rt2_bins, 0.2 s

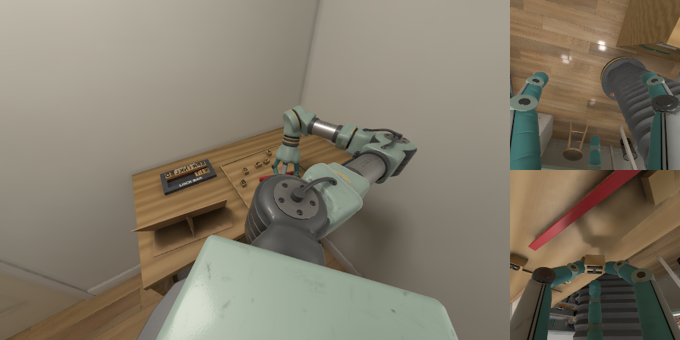R 66 -556 918, 2 36 -93, -83 52 18, 29, tips 0 -25 147, 20 12 147, -17 10 146. L 423 160 1088, 0 0 -100, 0 -100 0, 142, tips 0 82 147, 71 -41 147, -71 -41 147. Base. Head -74 43. Camera 46 -82 1412, 20 -70 -68, -96 -27 0

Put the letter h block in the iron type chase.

0 134 129 129 128 128 126 228 128 128 128 128 128 128 128 128 128 128 128 128 128 128 128 0 128 128 128 128 128 128 128 128 128 128 128 128 128 128
